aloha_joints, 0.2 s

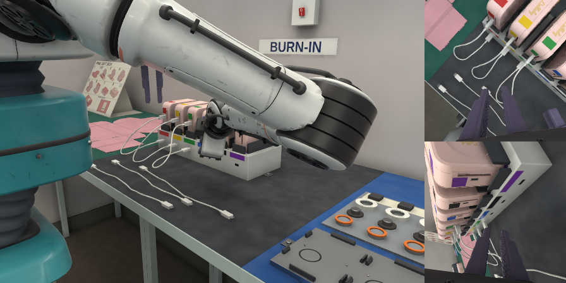R joints 53 42 -81 110 -135 27 -58, 490 25 91, 43 73 -53, -49 -31 -82, 19. L joints 113 38 -109 110 -83 85 -62, 449 188 208, 11 13 -98, 76 -65 0, 22. Torso joints 387. Base. Camera -84 -599 349, 67 69 -28, 72 -70 0
[1.977, 0.671, -1.898, 1.917, -1.452, 1.487, -1.088, 0.17, 0.929, 0.725, -1.406, 1.912, -2.349, 0.479, -1.021, 0.15, 0.387, 0.000, 0.000, 0.000]

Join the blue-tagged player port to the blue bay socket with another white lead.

[1.975, 0.656, -1.905, 1.936, -1.439, 1.498, -0.894, 0.17, 0.951, 0.731, -1.379, 1.977, -2.331, 0.690, -0.911, 0.15, 0.387, 0.000, 0.000, 0.000]
